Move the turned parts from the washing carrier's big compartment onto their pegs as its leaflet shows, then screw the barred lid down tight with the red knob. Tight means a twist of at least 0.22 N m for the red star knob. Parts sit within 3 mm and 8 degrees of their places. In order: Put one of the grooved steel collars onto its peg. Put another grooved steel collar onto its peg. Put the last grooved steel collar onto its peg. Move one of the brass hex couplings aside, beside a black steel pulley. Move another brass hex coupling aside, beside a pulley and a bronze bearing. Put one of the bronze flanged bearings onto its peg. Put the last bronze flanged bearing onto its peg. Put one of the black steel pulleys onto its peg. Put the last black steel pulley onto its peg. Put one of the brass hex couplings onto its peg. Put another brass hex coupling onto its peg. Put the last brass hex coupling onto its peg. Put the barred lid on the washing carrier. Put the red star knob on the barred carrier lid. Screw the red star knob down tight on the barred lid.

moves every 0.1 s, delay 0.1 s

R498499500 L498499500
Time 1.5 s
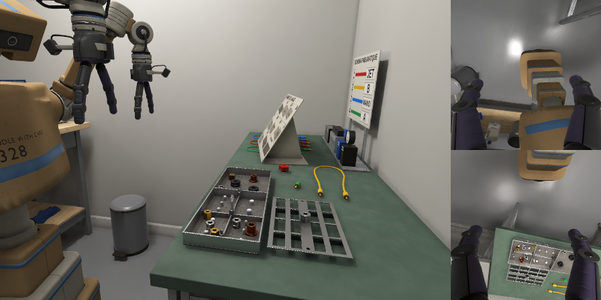C515 R434516395500600500501500600126t500426646i500574647e381459378 L434525477500600500499500400126t500575646i500426647e388461507

R498498500 L498498500
R498494499e501496500 L499494500e501496498
R498489499e501490499 L499489500e500490498
R498484500e501485500 L498484499e500485498
R499481500e501482501 L498480499e500482498
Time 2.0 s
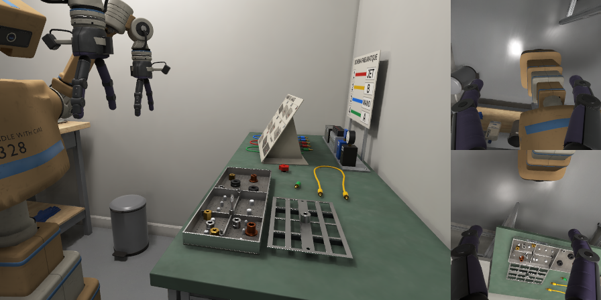C515 R434512395500600500501500600126t500426646i500574647e380457378 L434522477500600500499500400126t500575646i500426647e387459507

R499476500e500480503 L499476500e499479496
R499472500e498479507 L499473500e497477493
R498472500e497479508 L498472500e496477492
R498475500e499480504 L498474500e498478495
R499478499e502480501 L499477500e500479497
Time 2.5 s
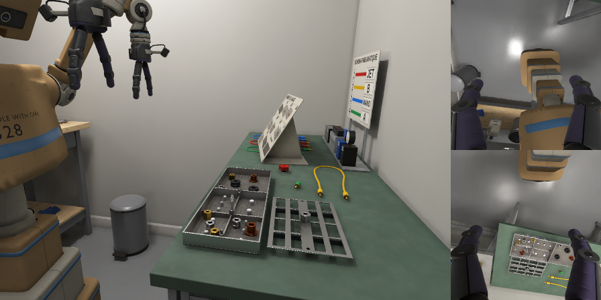C515 R434501395500600500501500600126t500426646i500574647e378445380 L434510477500600500499500400126t500575646i500426647e385447505

R499477499e501480502 L499477500e500479496
R499478499e501480501 L499478499e500480498
R498478500e501480501 L498478499e500479498
R498477500e501480502 L498478500e500479498
R498476500e501479502 L499476500e500478497
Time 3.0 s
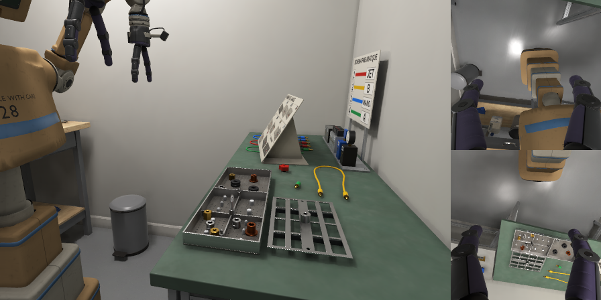C515 R434488395500600500501500600126t500426646i500574647e378434380 L434497477500600500499500400126t500575646i500426647e384435504

R499476500e501479501 L499476500e500478497
R499477500e502479500 L498477500e500478498
R499477499e502479500 L498477500e500479498
R498478499e502480501 L499477500e501479498
R498478500e502480501 L499478500e501479498
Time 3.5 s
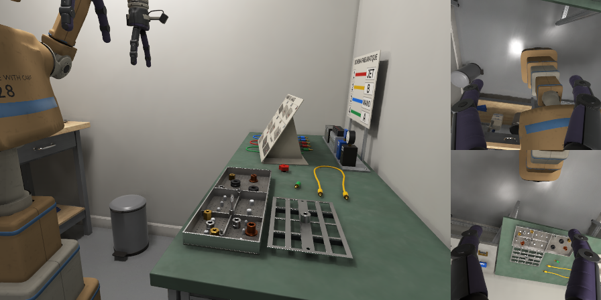C515 R434476395500600500501500600126t500426646i500574647e377422380 L434485477500600500499500400126t500575646i500426647e383423504

R499478500e502480501 L498478500e501479499
R499478500e502480500 L498478500e501479499
R498477500e501479500 L499477499e500479498
R498477499e501479501 L499477499e500479497
R498477499e501479500 L498476500e499478498
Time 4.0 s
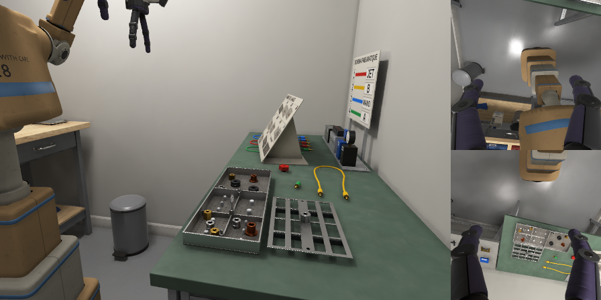C515 R434464395500600500501500600126t500426646i500574647e377410380 L434474477500600500499500400126t500575646i500426647e383411504

R498478500e502480500 L498478500e500479499
R498482500e504481498 L498482500e502480502
R499487500e505484495 L498487500e503484504
R499492499e504491497 L499492500e502490502
hold
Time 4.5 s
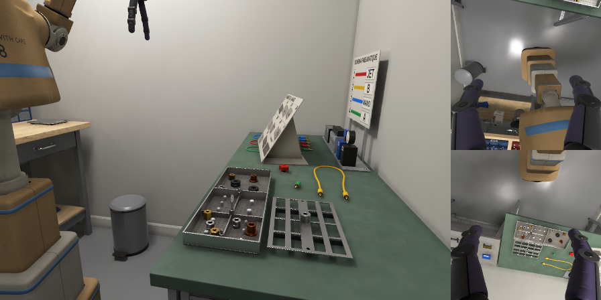C515 R434455395500600500501500600126t500426646i500574647e378399378 L434465477500600500499500400126t500575646i500426647e383400505

hold
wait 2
R498499500
hold
B503503499
L498499500 B507507499
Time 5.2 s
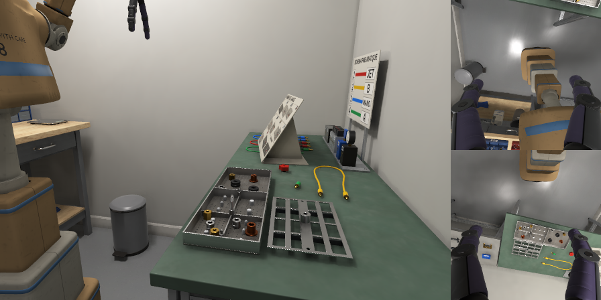C515 R434455395500600500501500600126t500426646i500574647e378398378 L434464477500600500499500400126t500575646i500426647e383399505

B510511498
B514515497
B519519496
B523523496
B526527495
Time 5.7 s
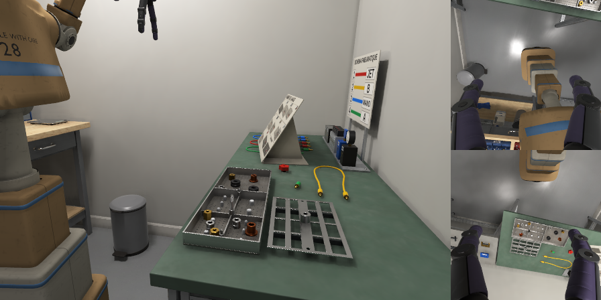C515 R440455400500600500502500600126t500426646i500574647e384398384 L440464482500600500498500400126t500575646i500426647e390399511

B530531494
B533534494
B535536494
B537538493
B540541492
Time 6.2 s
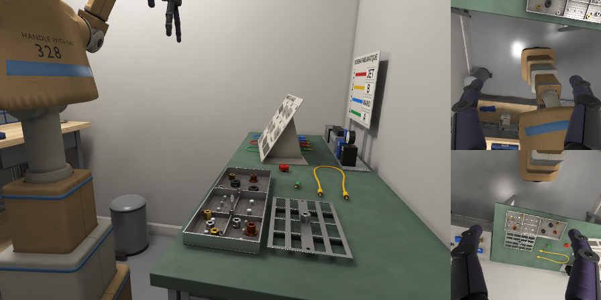C515 R456455415500600500504500600126t500426646i500574647e400398400 L458464497500600500496500400126t500575646i500426647e408399526

B542543492
B544545492
B546547491
B547548491
B548548491
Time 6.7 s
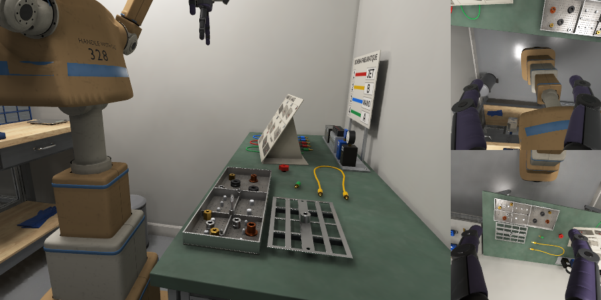C515 R478455434500600500507500600126t500426646i500574647e422398421 L483464516500600500493500400126t500575646i500426647e434399547

B547548491
B547548491
B545546491
B545546491
B544545492
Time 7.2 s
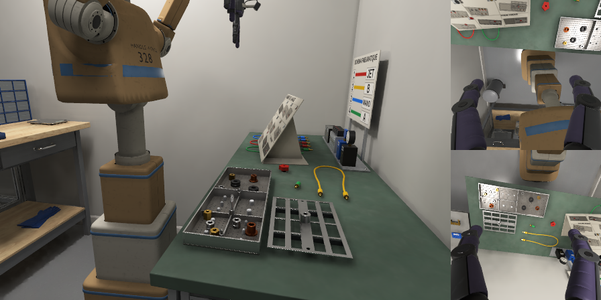C515 R504455455500600500510500599126t500426646i500574647e446398443 L511464536500600500490500401126t500575646i500426647e463398569

B542543492
B540540492
B538538493
B534535494
B530532494
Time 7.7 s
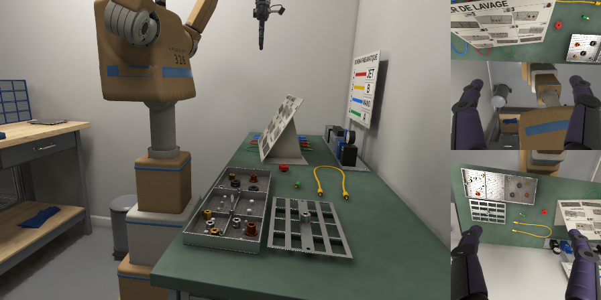C515 R527455473500600500513500599126t500426646i500574647e469398462 L537464554500600500487500401126t500575646i500426647e489398588

B528529494
B525525495
B520521496
B516517497
B513513498
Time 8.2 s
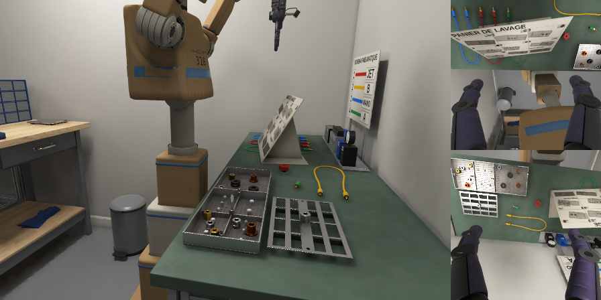C515 R542455483500600500515500599126t500426646i500574647e483398474 L553464564500600500485500401126t500575646i500426647e506398599

B508508499
B504505499
hold
hold
hold
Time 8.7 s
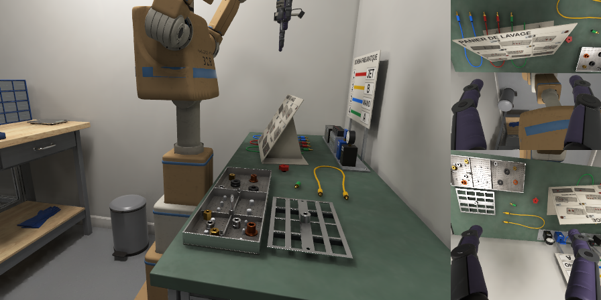C515 R546455486500600500516500599126t500426646i500574647e488398477 L557464567500600500484500401126t500575646i500426647e511398603

hold
hold
hold
hold
R497500498t500501500i500499500
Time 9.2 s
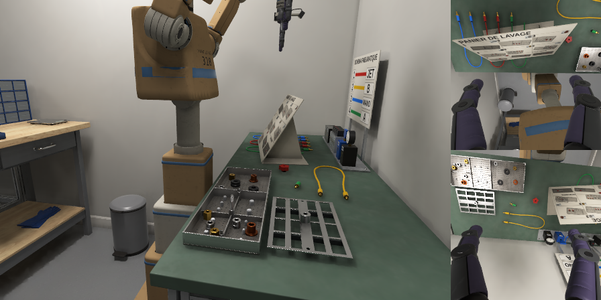C515 R546455486500600500516500599126t500426646i500574647e488398478 L558464567500600500484500401126t500575646i500426647e511398602

R494506491t500512500i500488500
R491513483500501500500e498497467
R487520473500502500500t500510499i500490499e496499453
R483524467500502499500t500507499i500490499e495503446
R482527464500502499500t500506500i500489500e494508446
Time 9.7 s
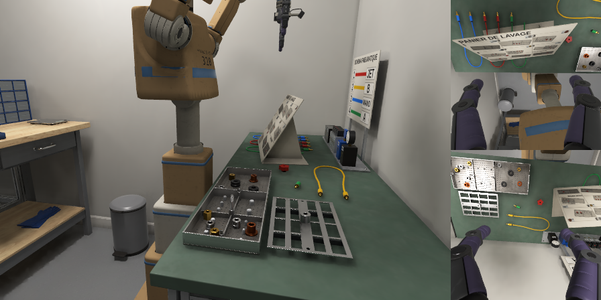C515 R542462478500600500518500598105t500439646i500560647e487397465 L558464567500600500484500401126t500575646i500426647e511398602

R482527464500502500500t500505500i500488500e493510452
R481529464500502501500t500506500i500488500e492513455
R481531463500503500500t500507500i500488500
R481533462500503500500t500508500i500488500
R481532462499503500500t500508500i500488500
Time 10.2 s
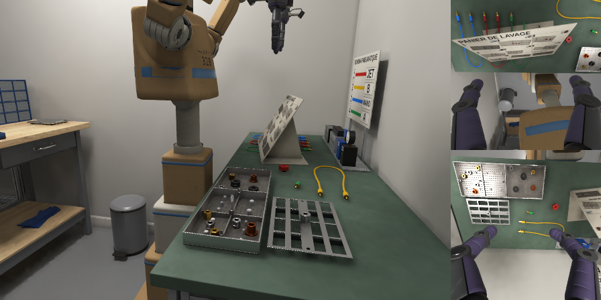C515 R534476460500600500521499598079t500448646i500544647e481403437 L557464567500600500484500401126t500575646i500426647e511399602

R481532462499503500500t500508500i500488500
R482532464499503500500t500508500i500488500
R482534464499503500500t500510500i500489500
R482534464499503500500t500512500i500495500
R482533465500503500500t500512500i500496500
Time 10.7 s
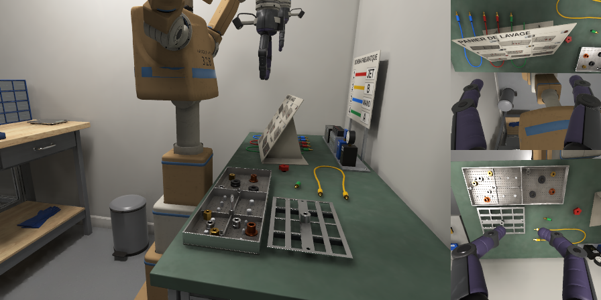C515 R524497437501600500527500596045t500463646i500525647e474415418 L557464566500600500484500401126t500575646i500426647e511399602

R482535465499503500500t500512500
R483536465499503500500t500502499i500493498
R483537466499503500500t500509497i500482494
R484538467499503500500t500503499i500496499
R485539469t500510498i500491497
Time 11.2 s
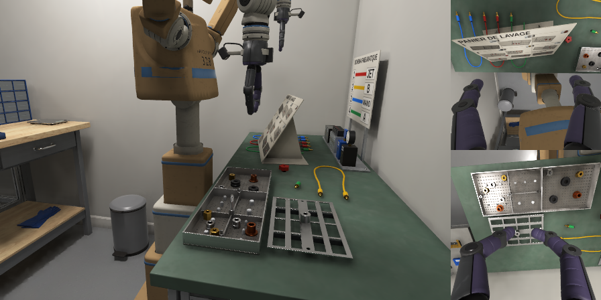C515 R515517418500600501532499595018t500478644i500513643e466432404 L557464566500600500484500401126t500575646i500426647e511399602

R485541470t500499502i500510503
R486541472i500509503
R488543475e493530494
R489544479e496528496
R491546483e501523498
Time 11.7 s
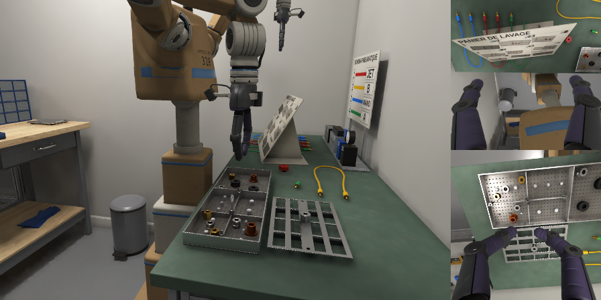C515 R508541403499600501533499594026t500478646i500521646e459451398 L557464567500600500484500401126t500575646i500426647e511399603

R495544489e505518498
R498536496e509514500
R500525500e509509501
R500511501e504504500
R500502501e502502500
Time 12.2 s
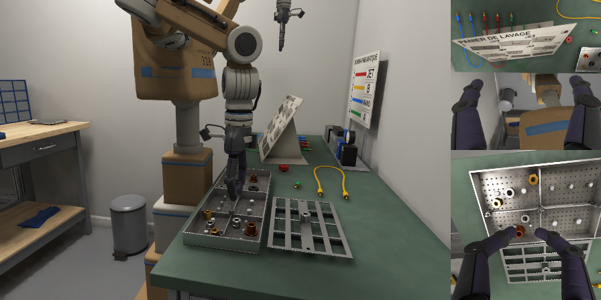C515 R506560398499600500533500594026t500478646i500521647e461460397 L557464566500600500484500401126t500575646i500426647e511399603

hold
hold
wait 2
R499497502
R499496503
hold
